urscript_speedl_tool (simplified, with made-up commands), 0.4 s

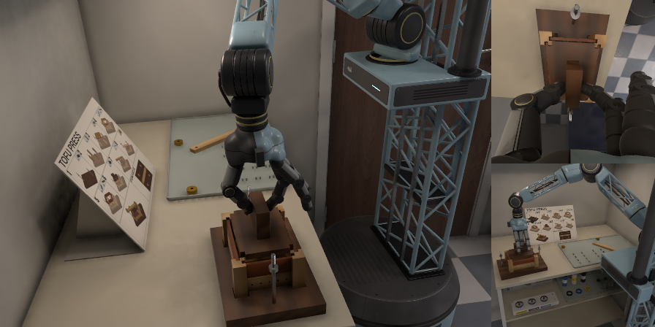R 5 501 751, 4 100 1, 98 -4 18, 21, tips 0 -23 175, 30 108 170, 0 21 178, -30 95 176. Camera 687, -2 48 88, 100 4 0

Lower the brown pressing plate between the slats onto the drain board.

speedl(in_tool([0.000, -0.001, 0.020, 0.00, 0.00, 0.00]), a=5)
rq_move(244)
set_thumb([0.000, 0.000, 0.000])
set_index([0.000, 0.000, 0.000])
set_middle([0.000, 0.000, 0.000])
set_ring([0.000, 0.000, 0.000])
